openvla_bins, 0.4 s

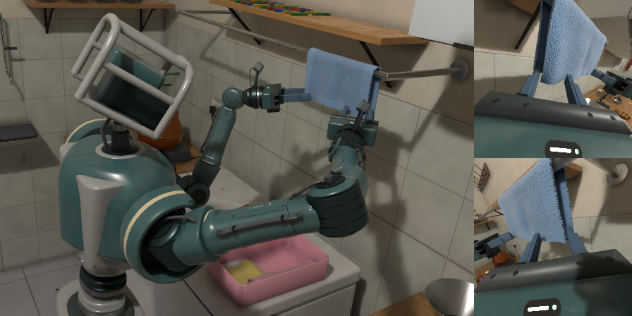R 304 -115 1232, 32 -51 80, 95 18 -27, 49. L 196 -180 1385, 98 -3 -18, -15 37 -92, 49. Base. Camera 927, 8 -92 -39

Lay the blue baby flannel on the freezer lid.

129 127 130 128 128 128 113 130 128 127 128 128 128 113 128 128 128
